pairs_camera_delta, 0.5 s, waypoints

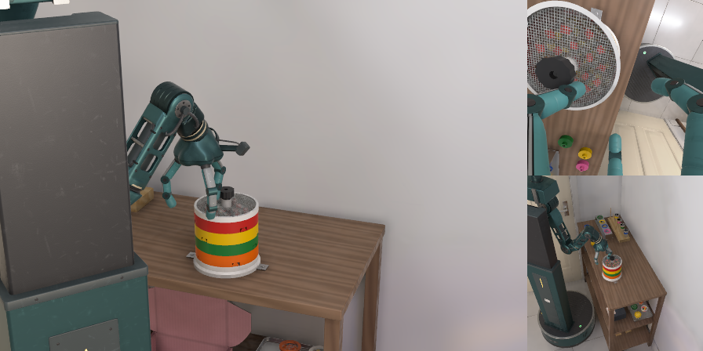R -131 55 1663, 0 93 37, -58 30 -76, 94, tips 0 -49 152, 50 29 152, -50 29 152. Base. Camera 830, 0 -93 -37

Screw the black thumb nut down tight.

position x=+18 y=-10 z=+26 rotation rx=+0.0 ry=-0.5 rz=+0.0 grip=+8 thumb thumb_x=+0 thumb_y=-13 thumb_z=+1 index index_x=+0 index_y=+0 index_z=+0 middle middle_x=-1 middle_y=+0 middle_z=+0
